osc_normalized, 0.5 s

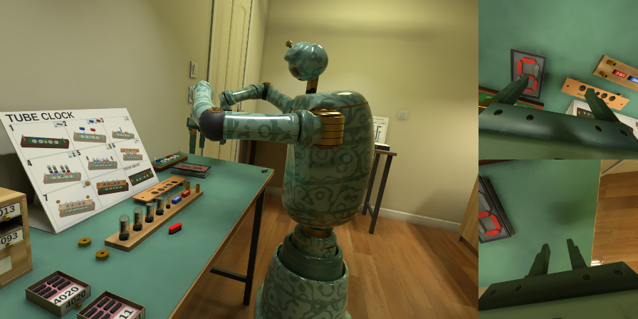R 453 -263 123, 1 1 -100, -6 -100 -1, 34. L 516 15 138, 1 -1 -100, 7 100 -1, 110. Base. Camera 287 1031 365, 6 -97 -24, -99 -9 11

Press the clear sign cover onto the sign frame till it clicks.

[0.000, 0.000, 0.000, 0.000, 0.000, 0.000, 0.38, -0.054, 0.123, -0.002, -0.008, -0.006, -0.001, -1.00, 0.000, 0.000, 0.000]
